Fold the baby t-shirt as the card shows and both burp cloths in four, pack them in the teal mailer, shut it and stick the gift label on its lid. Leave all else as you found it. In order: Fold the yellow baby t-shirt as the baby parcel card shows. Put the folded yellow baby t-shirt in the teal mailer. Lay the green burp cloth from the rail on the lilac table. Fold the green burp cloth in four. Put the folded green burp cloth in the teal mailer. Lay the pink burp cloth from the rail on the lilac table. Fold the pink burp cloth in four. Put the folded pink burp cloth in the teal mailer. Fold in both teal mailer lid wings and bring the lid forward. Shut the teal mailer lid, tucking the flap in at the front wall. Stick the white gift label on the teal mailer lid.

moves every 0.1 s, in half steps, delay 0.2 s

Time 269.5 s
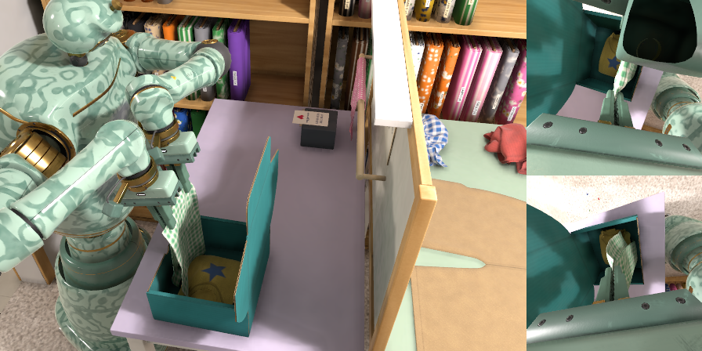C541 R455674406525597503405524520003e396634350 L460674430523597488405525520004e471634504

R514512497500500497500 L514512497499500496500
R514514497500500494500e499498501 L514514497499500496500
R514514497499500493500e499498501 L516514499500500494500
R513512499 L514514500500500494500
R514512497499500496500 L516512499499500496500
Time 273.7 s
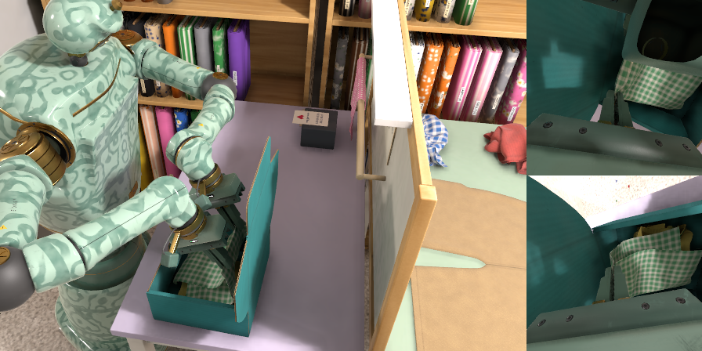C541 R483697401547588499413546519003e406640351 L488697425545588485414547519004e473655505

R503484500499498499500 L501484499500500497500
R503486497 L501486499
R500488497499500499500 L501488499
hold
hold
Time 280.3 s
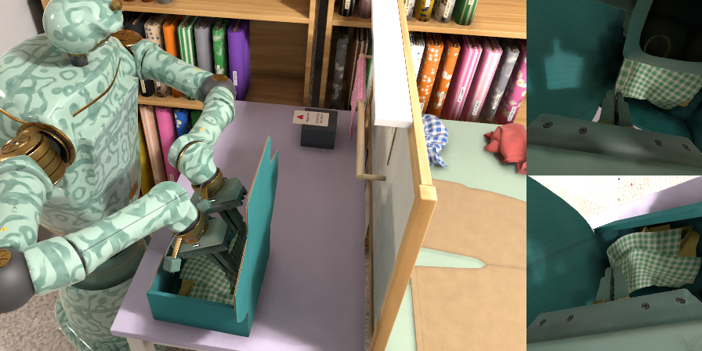C541 R484698401549587499414548518003e405641351 L489698425546588485414548519004e473656505

R489456503500500503500 L489458503
R489454503500500503500 L487454501500500503500
R487452504500500503500 L486450503
R487450504500500503500 L487450504500500503500
R487450504499500504500 L487450504
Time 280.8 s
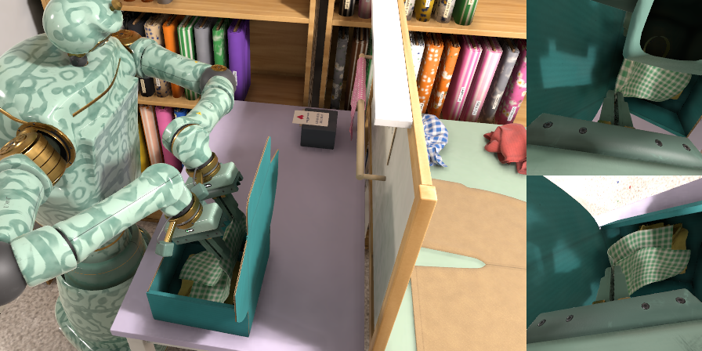C541 R481687401547588498413546519003e404637351 L486687425544589485413546518004e473649505

R487450504 L486450503500502503500
R487452504500500503500 L487452504
R487454504500500503500 L487454504500500503500e496474499
R487454504500500503500 L486454506e496474501
R487454507500500503500 L486452506500498503500
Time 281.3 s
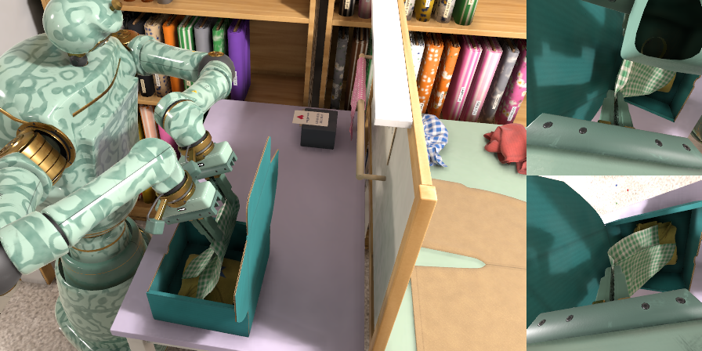C541 R478675402544590498412544519003e403632352 L483675426542590485412544519004e473640505

R486452508 L486450508
R486448511500498503500 L483448511500498503500
R484446513500498503500e497468508 L483446514501498504500
R484446516501498504500e500466511 L482446516
R486446517 L483448517
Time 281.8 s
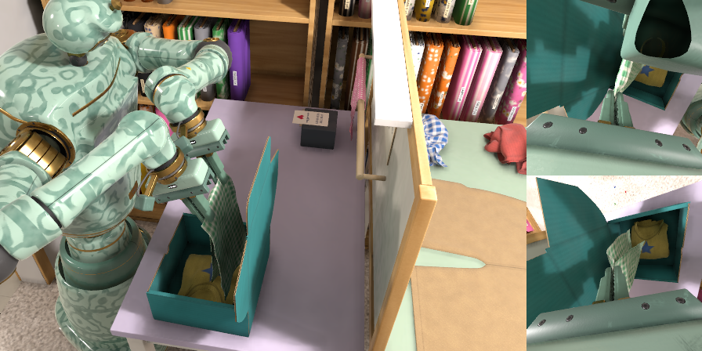C541 R474662404542591499411542518003e402626353 L479662429539591486411541518004e471630505

R487450518500498503500 L484450518500500503500
R487456518500498503500 L487456518501498504500
R491462520501498504500 L489462520501498504500
R494472520501498504500 L491472520501498504500
R497480523 L494480523
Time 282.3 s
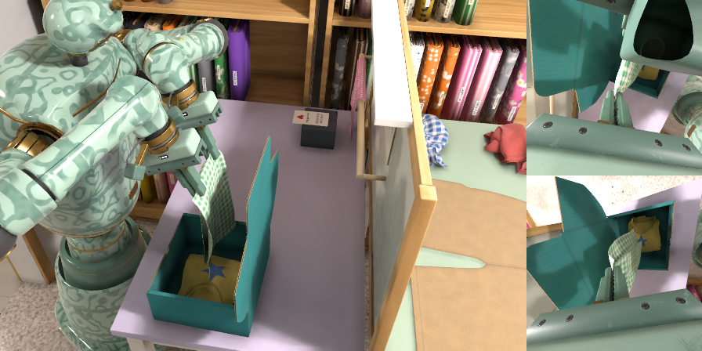C541 R471650409539592500409539517003e404620356 L476650433537592487409539517004e469620508

R500488525500498503500 L499488527500496503500
R504492530500496503500 L500494531500496503500
R507496538500494503500 L503496540500494503500
R508498545500494503500 L504496547501494501500e514494537
R510496555501494501500 L504496555501494501500
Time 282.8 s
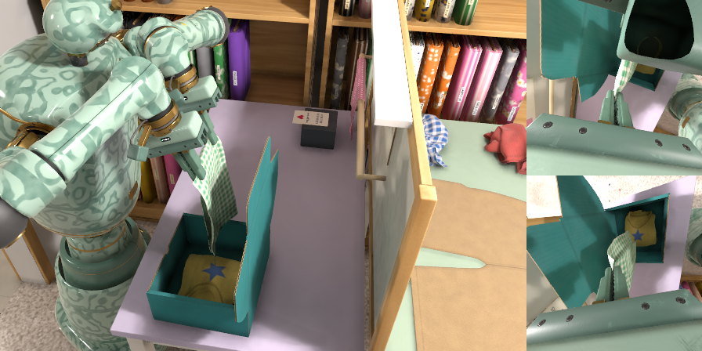C541 R471647416537593501408536514003e409615360 L475647440535593488408537514004e471616515

R511496559501494501500 L506496559500496503500
R513496564501494501500 L507496564501494504500
R514498565500494503500 L507498566501494504500
R514498565500494503500 L507498566501494501500
R514498565e541476544 L508498565501494501500e510500561
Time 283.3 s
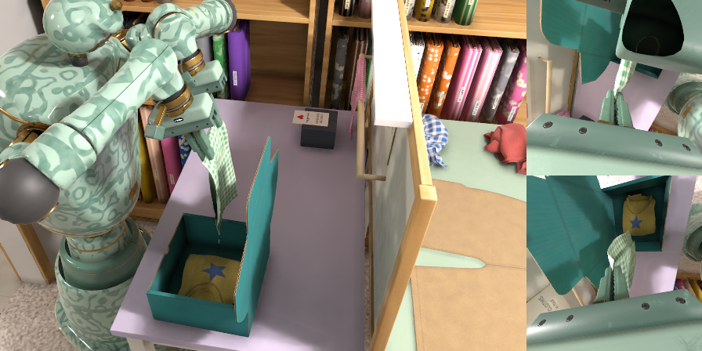C541 R475646431534594503406534509003e420610368 L477646456534594490407534509004e475614529

R513498564501494501500e535478544 L508498562501494504500
R514498559501494501500e534482543 L510498561501494504500
R514500557501494501500e535490541 L510500558501494501500
R517500557500492500500 L511500557500492500500
R520502557500492500500 L513502555500492500500
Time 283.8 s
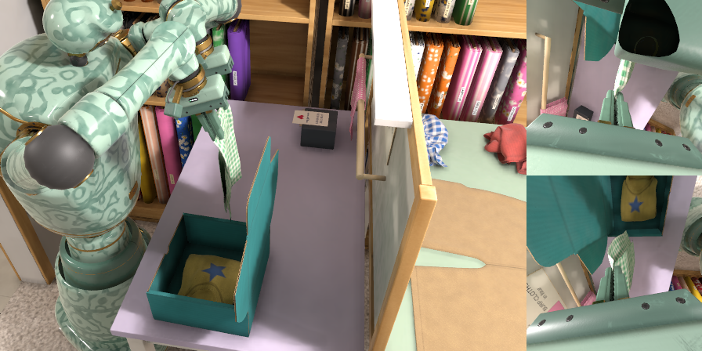C541 R479646447532595505405532505003e430605380 L480646472532594492406533505004e477615544

R524504555501492499500 L517504557501492501500
R527504555501492499500 L520506557501492501500
R528506554501492499500 L521506555500492500500
R528508554499494499500 L523506554501492499500
R530508552499494499500 L524508552501492499500e498520547
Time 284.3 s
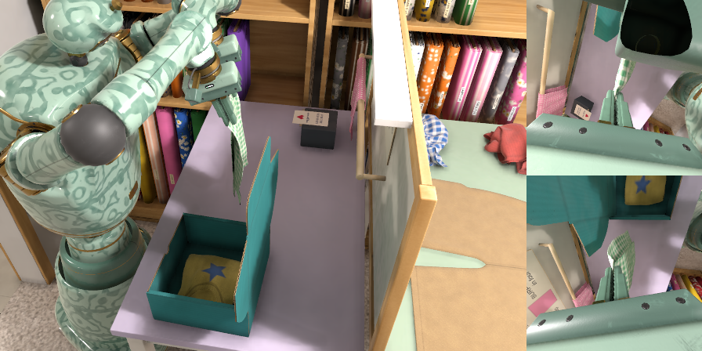C541 R485647462532595508405532498003e439604391 L485647486532594494405532498004e476616559

R532508550500492500500 L524510550500492500500
R532510547501492499500 L524510547500492500500
R531512542501492499500 L525510542500494500500
R528512540501492499500 L524510538500494500500
R531514537500494497500 L525514537501494499500
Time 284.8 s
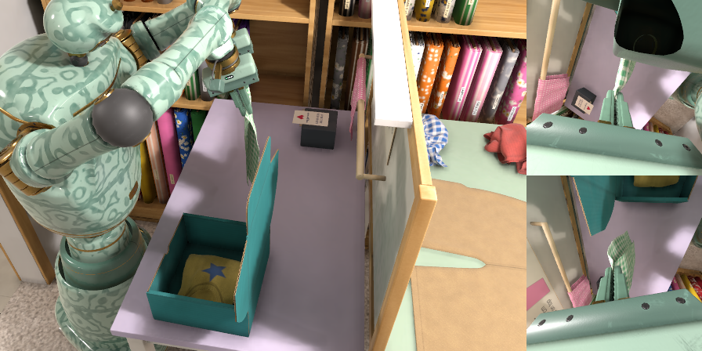C541 R493650475531595510406532492003e447605403 L491650499533594496406532492004e475621570

R534516534500496497500 L527518535501494496500
R537522534501496496500 L531524534501494496500
R540528534501496496500 L534526534501494496500
R541532533500494494500 L538532533501494496500e503544523
R542534531500494494500 L538534530501494496500
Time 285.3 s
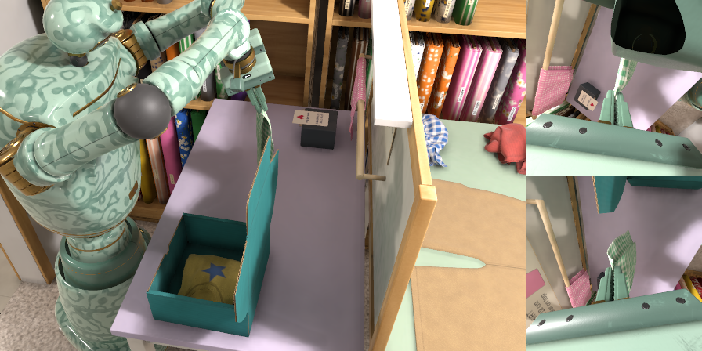C541 R503656484532594511407534488003e452610413 L499656508535594499407535488004e475628577

R544536530500496494500 L538536530501496496500
R541536527501496496500 L537536528500496494500
R540534526503496494500 L535536527500496494500
R535532521501496496500 L534532523501494496500
R530528518501496496500 L528526517
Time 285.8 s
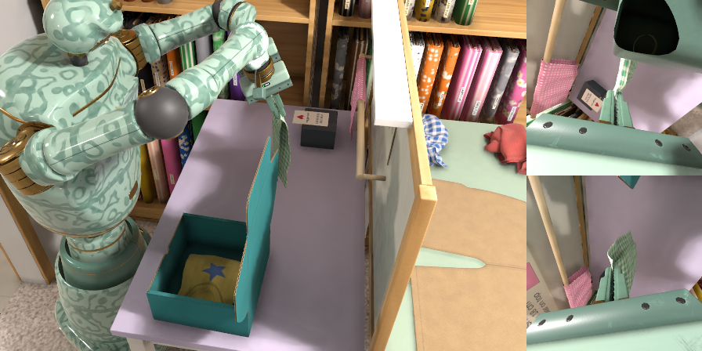C541 R514665492535593513409537484003e457617422 L509665516539592500409538484004e475639582

R525522514501496496500 L523522514500496497500
R518516510501496496500 L516518510500496497500
R511510506 L510510507500498497500
L504504504500498497500
R499500501499500499500
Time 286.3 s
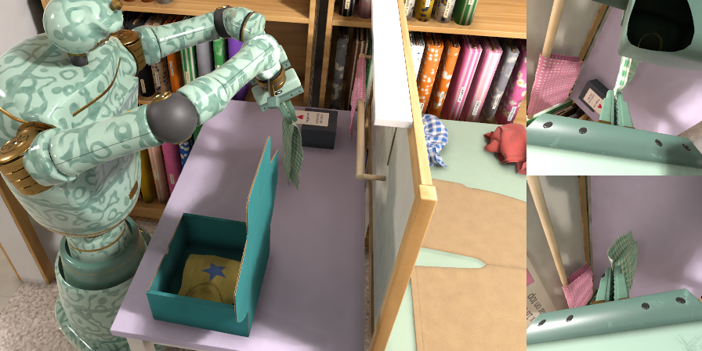C541 R520671495537591516410540481003e459622426 L515671519540591502410540481004e475645584

R499498501
hold
hold
hold
hold
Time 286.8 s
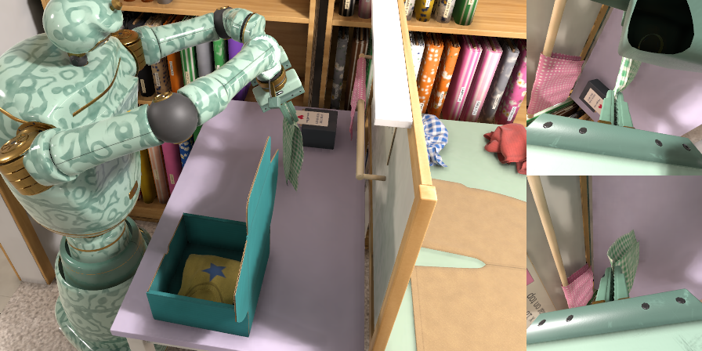C541 R520671495538591515410540481003e459622426 L515671519541591502411541481004e474645584

hold
hold
hold
hold
hold
hold
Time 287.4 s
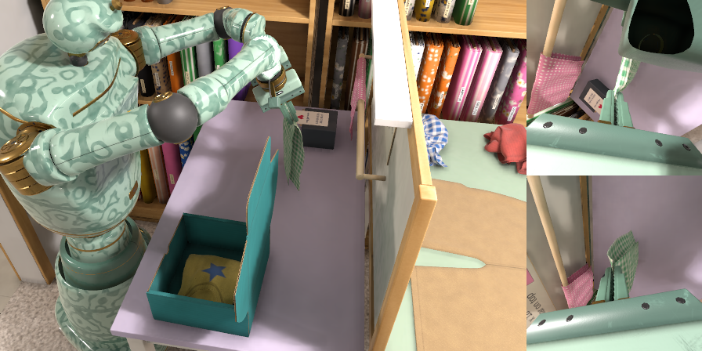C541 R520671495538591515410540481003e459622426 L515671519541591502411541481004e474645584

hold
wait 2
R497504500 L499502499
R496510499 L496508499
R494518497499500501500 L493518499500500503500
R493522499500500503500 L493524499
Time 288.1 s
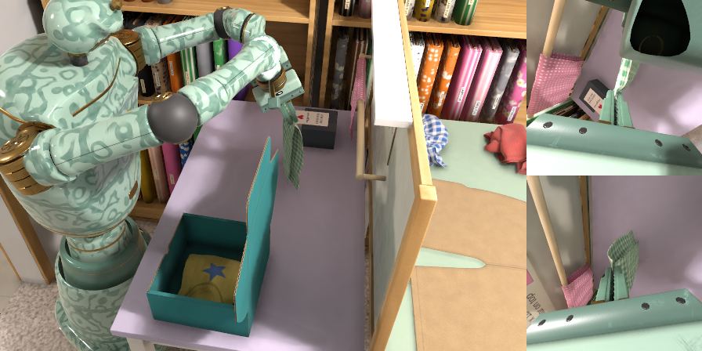C541 R520672495538591515410540481003e459623426 L515672519541591502411541481004e475646584

R492528497500498503500 L490528499500500503500
R490532496 L489532497499500501500e499528504
R490534496500500503500 L489532497497500503500
R489532497 L489532497
R487528496499500501500 L487530499500500503500
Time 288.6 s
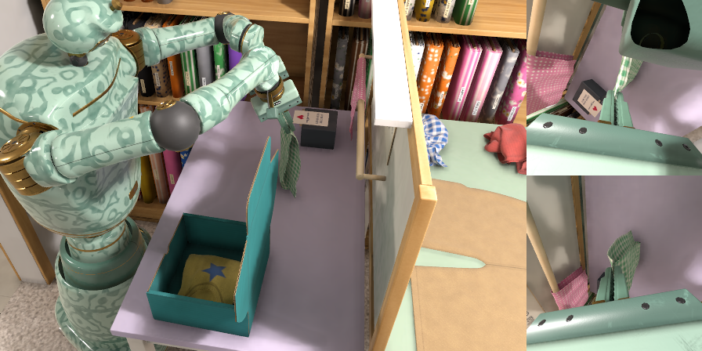C541 R518680494536592515410538481003e461626424 L513680518539592501410538481004e474651585

R483528494497500503500 L483530497500500503500
R482528496499500504500 L482528496500500503500
R479530496 L480528497499500504500
R477530494500500503500 L476530496499500504500
R475530494499500504500 L475530494
